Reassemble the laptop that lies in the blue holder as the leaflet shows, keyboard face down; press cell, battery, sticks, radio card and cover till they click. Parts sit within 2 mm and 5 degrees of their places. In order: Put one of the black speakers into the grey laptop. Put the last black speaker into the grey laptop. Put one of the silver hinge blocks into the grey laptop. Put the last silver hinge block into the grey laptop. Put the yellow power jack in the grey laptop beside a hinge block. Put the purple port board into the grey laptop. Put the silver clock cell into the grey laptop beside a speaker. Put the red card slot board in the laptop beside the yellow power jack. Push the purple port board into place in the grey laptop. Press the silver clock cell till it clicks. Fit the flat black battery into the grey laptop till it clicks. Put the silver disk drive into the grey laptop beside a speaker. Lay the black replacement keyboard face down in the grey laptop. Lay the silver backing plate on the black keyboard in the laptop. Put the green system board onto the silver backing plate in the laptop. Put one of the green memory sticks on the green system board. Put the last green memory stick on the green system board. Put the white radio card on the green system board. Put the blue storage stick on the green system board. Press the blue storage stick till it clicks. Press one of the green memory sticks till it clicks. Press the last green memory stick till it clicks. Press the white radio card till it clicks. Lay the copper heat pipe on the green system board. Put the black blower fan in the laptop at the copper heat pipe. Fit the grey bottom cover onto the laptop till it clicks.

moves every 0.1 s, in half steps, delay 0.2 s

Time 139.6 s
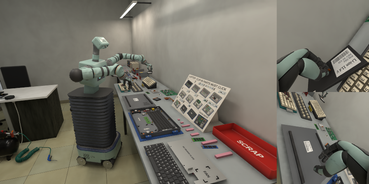C518 R474592549500600500571500570020t513523604i517556605m503555605e396548494 L533590730508600501400508498000t512465604i518458605m507456605e437542753

L456494389499560502500
L456494389499560502500
L455494391498560499500e527512491
L456494389498560499500
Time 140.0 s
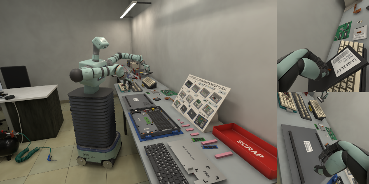C518 R475592549500600500571500570020t513523604i517556605m503555605e396548494 L524590706506600498409507541000t512465604i518458605m506456605e436541753

L456494389497560501500
L456496389499560502500
L456494389500560500500
L456494389498560499500
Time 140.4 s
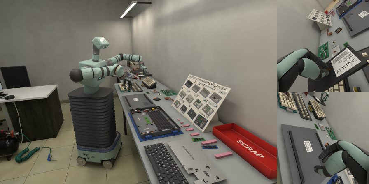C518 R475592549500600500571500570020t513523604i517556605m503555605e396548494 L515590682504600495436507577000t512465604i518458605m506456605e442545751

L455494391497560501500t508468480
L455494391499560502500
L457496392500560500500
L457496392498558499500
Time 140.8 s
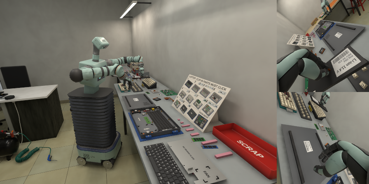C518 R475592549500600500571500570020t513523604i517556605m503555605e396548494 L505590658501600493477507597000t512465604i518458605m506456605e456554744

L455496391498558499500
L455494391500558500500
L455494391500558500500
L457496394500558500500
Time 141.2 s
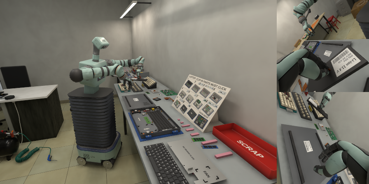C518 R475592549500600500571500570020t513523604i517556605m503555605e396548494 L495590630498600494528507596000t513465604i518458605m506456605e476562720

L456496396498556499500
L457496394498556499500
L457496394500558500500
L454496395500558500500
